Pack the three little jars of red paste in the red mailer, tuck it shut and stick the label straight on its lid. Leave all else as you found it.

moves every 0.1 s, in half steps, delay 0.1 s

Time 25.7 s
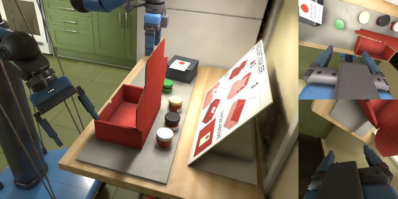C533 R461597366555578472573471562094e358544419 L505580460500600500477500403094e438547495

hold
L509502505497516492500
L522508509495542484496
L531512514495562475500
L538514518497572471493
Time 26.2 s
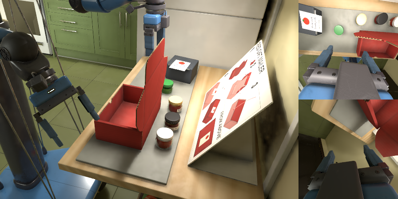C533 R461597366555578472573471562094e358544419 L510582461511599495450501413090e435548498

L542514520501578471500
L542514520505580473500
L539516520507582481500
L539516520509584491495
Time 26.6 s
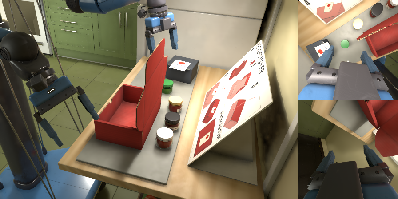C533 R461597366555578472573471562094e358544419 L519585466523596487411516458087e433549501

L537516519506584501500
L535518520502582510500
L532516521496580516500
L530514520491580522496
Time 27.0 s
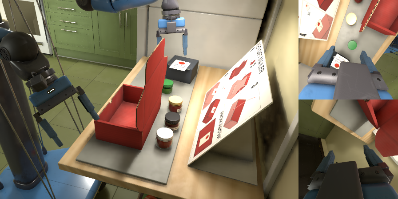C533 R461597366555578472573471562094e358544419 L527589470506597477403510520082e446545501

L527510518484574526500
L525508517481566524500
L516506513484544517500
L504500505494518508500
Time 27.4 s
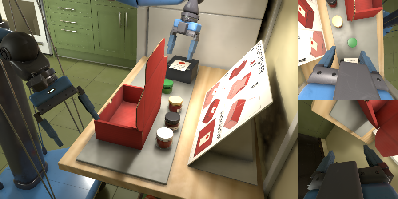C533 R461597366555579472573471562094e358544419 L532592474476592470422500562078e466534501

hold
L498498499501500498500
hold
B502495494
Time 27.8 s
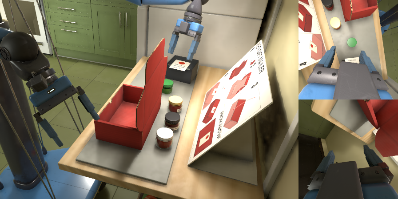C533 R461597366555578472573471562094e358544419 L532591474475592470423500564078e467533501

B507484480
B511472467
B511469464
L499500484 B509477472
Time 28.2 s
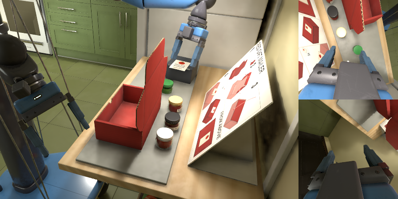C533 R454597350553578467578471556094e356544411 L534592451473592472429500570078e471533483

hold
hold
hold
hold
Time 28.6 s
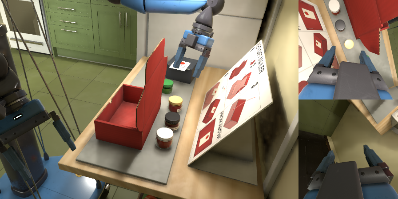C533 R452597344552578467579471554094e355544408 L534591444472592473430500572078e472533478

hold
hold
hold
R499502493
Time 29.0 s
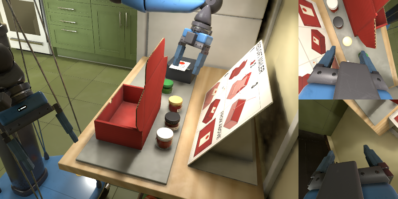C533 R452597344552579467579471554094e355544409 L534592444472592473430500572078e472533479

hold
hold
R500498509 L500502509 B500500500
R500512500e500514500 L500512500e500514500
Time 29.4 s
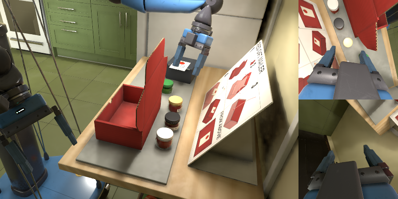C533 R452597346552578466579471554094e355544409 L534592445472592473430500572078e472533479

R501532494e500532500 L499528493e500530500
R501544494e500540500 L499542493e500540500
R499546497e500540500 L501546498e500540500
R499540502e500540500 L501540503e500540500
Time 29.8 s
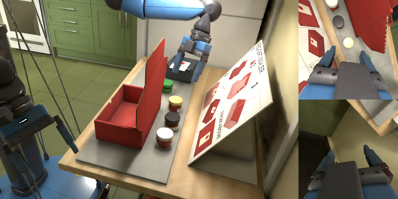C533 R452606344552579467579471554094e355552408 L534600444472592473430500572078e473541478

R500526504e500536500 L500528504e500538500
hold
hold
R499502497
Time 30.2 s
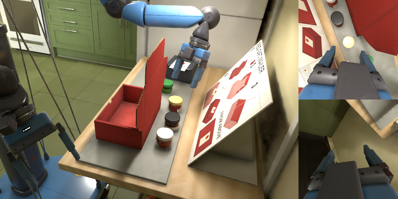C533 R452609345552578466579471554094e355557409 L534604445472592473430500572078e472546479

hold
hold
R534500504507502504500 L505502507504500484500
R571502508516504508493 L511502513506502467500
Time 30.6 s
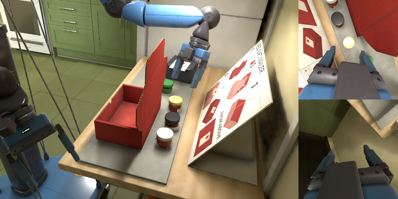C533 R455610345551580468579471553094e357558406 L535604445477594474430503572078e470547479

R601502510524506515500 L515504515508502459500
R621504514529508518489 L518502514512502456500
R631502517531508518500 L517502511510502464500
R631502521531508518495 L512506506508502477500
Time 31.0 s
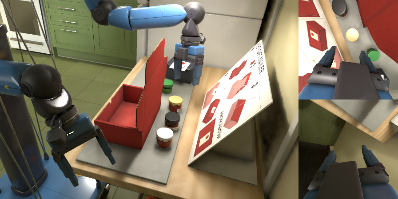C533 R480611347539590483586471542083e384564389 L538604448506598480435519573078e458555480

R627500533532510521500 L500512500503500499500
R621500545533510524496 L486516493496498521500
R608498561534512525500 L477520483490498536500
R590498579535514527495 L475524478488498544500
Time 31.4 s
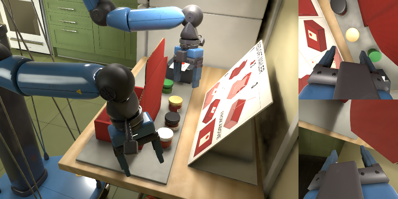C533 R507611357522597504593478528074e418556379 L536608446495598479433512573078e461553480

R562498607540516532500 L479518480490498540500
R534498626543518534497 L482512484492498532500
R510496614537516528500 L489504492495498518500
R498496587526514523500
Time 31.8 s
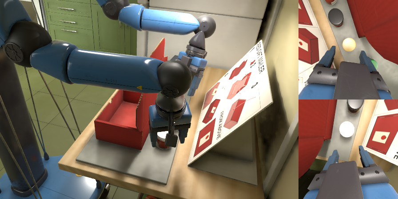C533 R517611381501595531599496511066e438544379 L532611443472592473430500571078e471547478

R493498548514508512500 L497498501
hold
hold
hold
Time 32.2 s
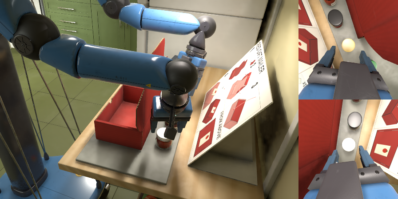C533 R516611388497593537600500508066e440543379 L532611443472592473430500571078e471547478

hold
hold
R507480490501498507500 L516478513497502496500
R513464480504498513500 L531458523494502495500
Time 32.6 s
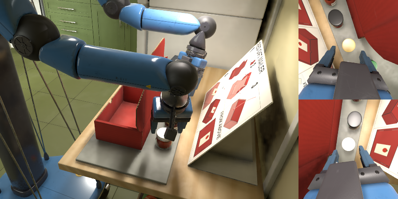C533 R517609387495593538600502508066e442541379 L533609444473592472430501572078e472546478

R513476484503498511500 L525466517
R505502498 L506492505
R497530514500502496500 L485526490501500503500
R491554527498502490500 L469556477503500504500
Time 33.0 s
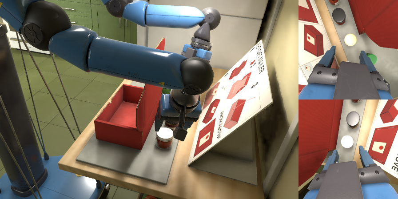C533 R518609386491592539599506509066e447537377 L536608445474592471431503572078e473546479

R489566530497502489500 L463570472504500502500
R491566529497502492500 L467570472504500502500
R494556524 L477560479
R501540516499500497500 L487546486
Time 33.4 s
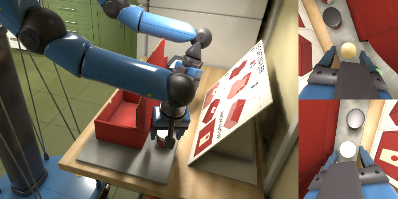C533 R516623392496593538600501508066e445539381 L528623439472592473431500572078e471546476

R503520508 L493524492
hold
hold
R498498499500500500474 L499498502500500500462
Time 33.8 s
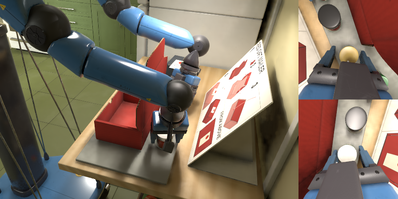C533 R517626393497593537600500508066e446538381 L528626438472592473431500572078e471546476

hold
R500500500
hold
L500500500
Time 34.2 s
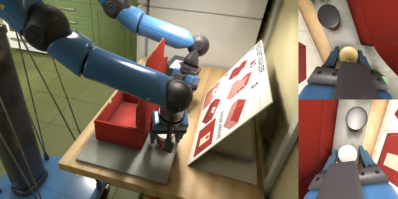C533 R517626393497593538600500508066e446538381 L528626438472592473431500572053e471546476

hold
hold
hold
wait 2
R500476500 L500476500
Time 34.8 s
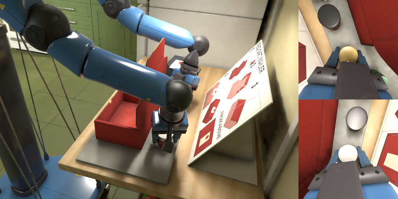C533 R516626393497593538600500508053e446538381 L528626438472592473431500572053e472546476

R500454496 L501454503500498500500
R500458473500502500500 L508452520500494500500
R501476446502504501500 L514458541499492502500
R502490415502506501500 L526462568497486501500
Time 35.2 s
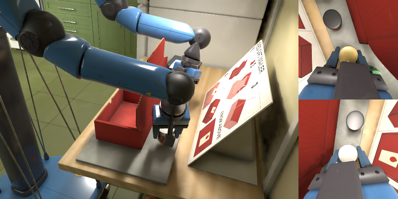C533 R517619389498593537600500507053e443541379 L529617442473592472428500570053e469548479

R497500394502508501500 L530466586500478500500
R471496404500514500500 L507472578500470500500
R443486427500522500500 L473476560500466500500
R421480461500524500500 L439480538500464500500
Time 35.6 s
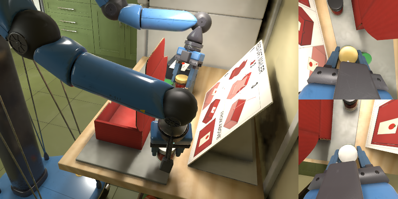C533 R513618368501592538600500497053e436545371 L533611458479592467416500555053e463553487

R412474488501524498500 L421482522499462502500
R408472504500526500500 L413486511499462502500
R404470524502528501500 L405486496500462500500
R403466544502528501500 L398482479500464500500
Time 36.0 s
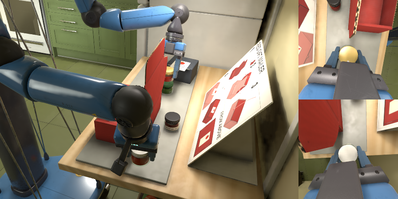C533 R494612366509592537597499477053e412558377 L515607463490592462404501528053e438562490

R409462570501526503500 L396478461499468502500
R421458594501524503500 L397474446499472502500
R434460610500520500500 L403474431499480502500
R449466615500514500500 L416478422499488502500
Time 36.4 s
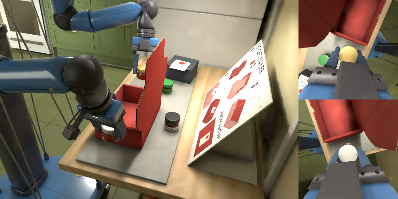C533 R475603382516592535591500459053e389563388 L492602453499592461400500504053e414563492

R476482602 L449492426499498502500
R504500583502498501500 L484510435497510501500
R538524552502488501500 L527534444499524502500
R565544523502480501500 L557552451500532500500
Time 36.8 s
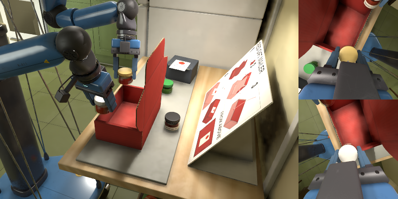C533 R472601403517593534590500457053e387564389 L482602438497592461400500506053e416563493

R573560507500476500500 L562560463500532500500
R565568500498478499500 L551562477501526498500
R537566499498486499500 L526562489499514497500
R509560500 L505558498
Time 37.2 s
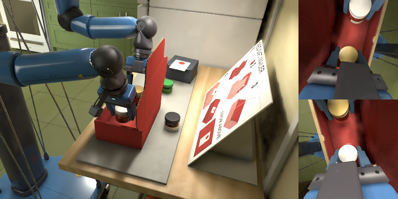C533 R487615403510593536596501472053e401562388 L494616430489592462404499527053e428563487

R496546503 L498544504
R496532503501500498513 L499530502501500498513
R499518502 L500516500
hold
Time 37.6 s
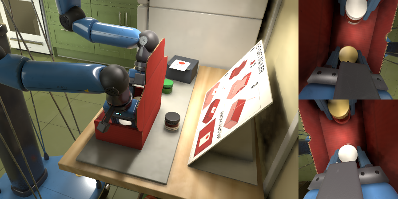C533 R487625404510593536596500473053e402562388 L494625430489592462404500528054e429563487

hold
hold
hold
hold
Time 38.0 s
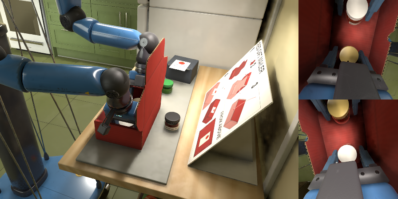C533 R487625404510593536596500473066e402562388 L495625430489592462404500528066e429563487

hold
hold
R500482496 L502470505
R499462493 L502440513
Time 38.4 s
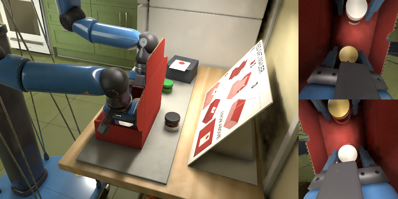C533 R487625404510593536596500473066e401562388 L494624431489592462404500528066e428563487

R496456491 L496428521500500491500
R493454492499502497500 L488424528501498480503
R483452493497506492500 L477412540500496466500
R472450492494508486496 L470402552500498453500
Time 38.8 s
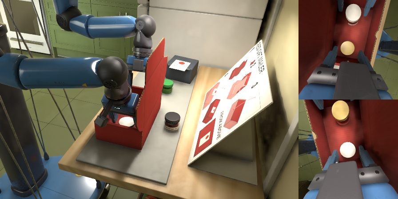C533 R486615402513593536596498471066e397563388 L493608436500593463404511526066e418564492

R459446492492512476500 L484402557503500452500
R450440492493516469493 L510410559505504455500
R448438487493518469500 L552426556509512466500
R454440480493520469500 L586444552514516478500
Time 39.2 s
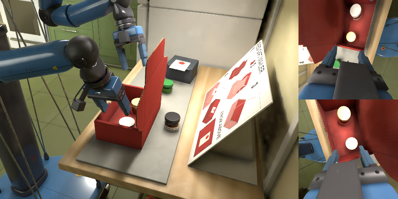C533 R476602400533590528590478462061e376563390 L492587449531588464414542529069e406562496

R466444473497518476500 L613464543517520489503
R482450466500514487494 L624484531517522498500
R495458457503512495500 L625506511512524506500
R506464449508512502496 L618526490510524516505
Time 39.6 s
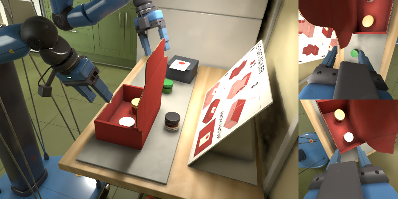C533 R469589393550584521580465452053e365561393 L517581457531590469423543547069e432563489

R520468440513510509500 L595544466504520522500
R532474435517508511496 L568558443499516529500
R541484438520506513500 L535568421491510538500
R549494445522504514496 L505574408485504542500
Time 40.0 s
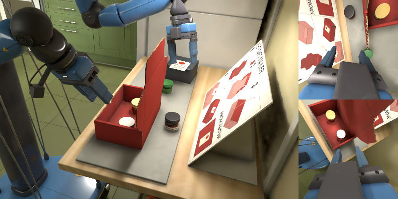C533 R474583380546584527578476443045e381564390 L536592448508594466424527559074e458555482

R553500451522502514500 L485574404482498543500
R551504459523502512500 L470568406482496543503
R544504467519502510500 L467558417484496539500
R534504475516502508500 L470546432488496532500
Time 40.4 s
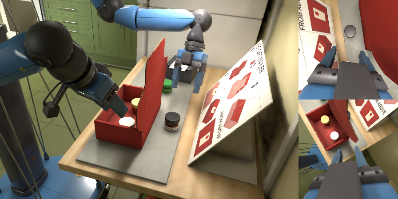C533 R486584369539582542579494439041e399562381 L532607427477586455418507556074e470547475

R521502486509502505500 L478528459492496520500
R507500495 L489510483
hold
hold
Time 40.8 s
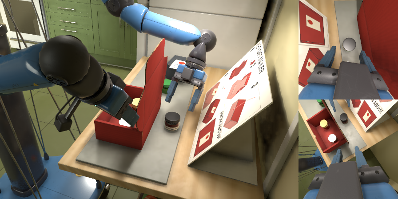C533 R490584367536581546579500438041e403561378 L529612419467581451416499555077e474543473

hold
hold
hold
L510478512
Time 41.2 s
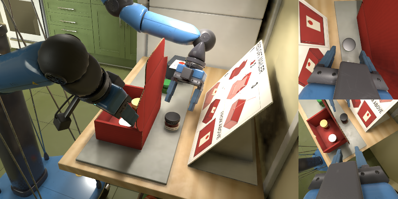C533 R490584367536581546578500438041e403561378 L528612420468581451416500554077e474543473

L517458523
L513470518
L501496503
L486528484
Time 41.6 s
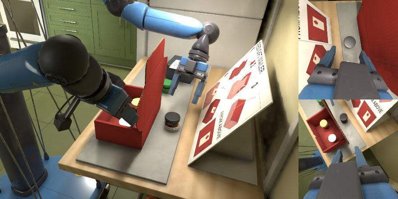C533 R490584367536581546578500438041e403561378 L531607423468581451416500554077e475543474

L475554466
L471566460
L474562464
L479550471501500498500
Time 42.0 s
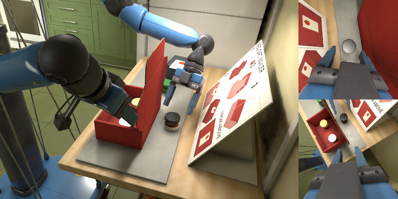C533 R490584367536581546578500438041e403561378 L526619416467581451416499555077e475542470

L484538478
L490520488
hold
L500500500
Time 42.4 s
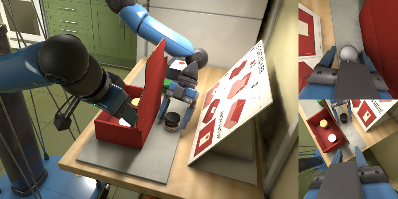C533 R490584367536581546578500438041e403561378 L523626412468581451416500555077e476540468

L500498500500500500463
hold
hold
hold
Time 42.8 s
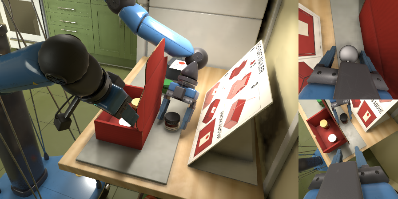C533 R490584367536581546578500438041e403561378 L523626412468581451416500555076e476540468

L500500500
hold
hold
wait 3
L501476498
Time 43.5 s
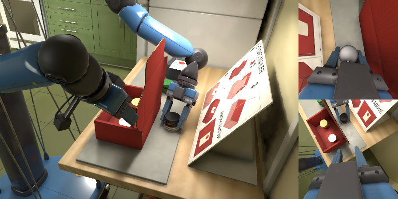C533 R490584367536581546578500438041e403561378 L523626412468581451416500555054e477540467

L503454504
L506456523
L511464548
L521470581
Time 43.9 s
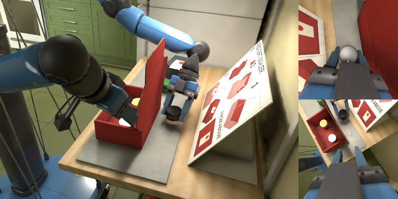C533 R490584367536581546578500438041e403561378 L524618415468581451416500554054e471545472

L530472606
L527474620499498502500
L517478622500494500500
L492480620502486501500
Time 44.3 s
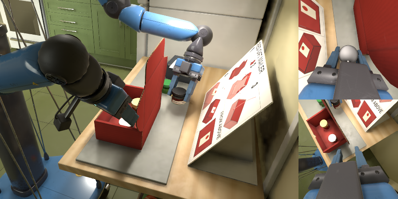C533 R490584367536581546578500438041e403561378 L530612439469581450415500553054e470548483

L465482610502476501500
L436484584500470500500
L416484553500470500500
R498498499 L403480508500472500500
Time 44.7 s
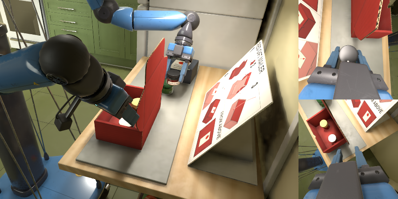C533 R490584367536581546578500438041e403561378 L521608461479581446407500536054e449559492

L399472468499476502500
L403470436499484502500
L412474413
L425490398499504502500
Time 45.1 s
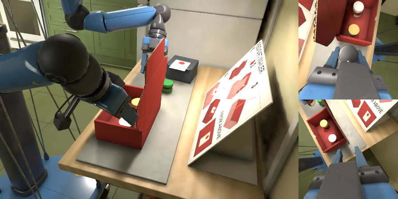C533 R489584367536581546578500438041e403561378 L499602452488582444402500521054e425563490

L438508391499512502500
L456530386497522501500
L472546389497528501500
L485554408497526501500
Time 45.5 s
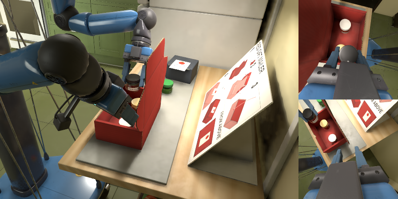C533 R489584367537581546578500438041e403561378 L487606429481582445405500533053e425563489

L491556435498520499500
L494558463498510499500
L498558487
L498546499
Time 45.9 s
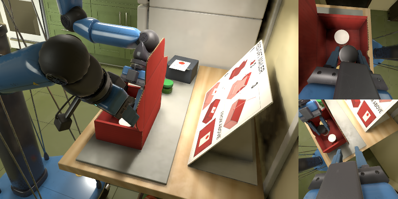C533 R490584367536581546578500438041e403561378 L485619416474581447410499544054e431563485

L499532502500500500513
L500516500
L501504498
hold
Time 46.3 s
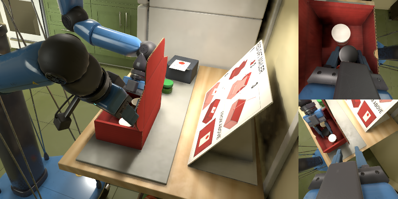C533 R490584367536581546578500438041e403561378 L485625417474581447410500544054e431563485

hold
hold
hold
hold
